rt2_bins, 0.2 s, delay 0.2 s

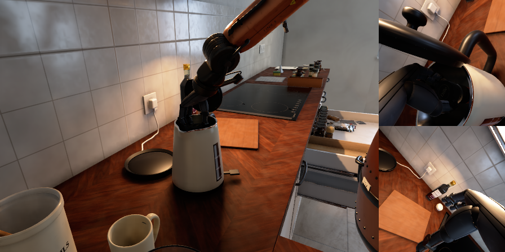R 514 -168 419, 0 0 -100, 100 0 0, 81, tips 13 -10 103, 18 89 104, 3 90 105, -11 90 102. L 611 191 178, -10 6 -99, -97 20 11, 34, tips 13 -16 104, 18 -62 105, 4 -62 105, -11 -55 102. Camera 306 717 422, 49 -79 -37, -86 -52 -5

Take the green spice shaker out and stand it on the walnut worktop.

0 128 128 128 128 128 128 0 128 128 128 128 128 128 128 128 128 128 128 128 128 129 165 128 128 128 196 128 128 128 128 128 128 128 128 128 128 128 128
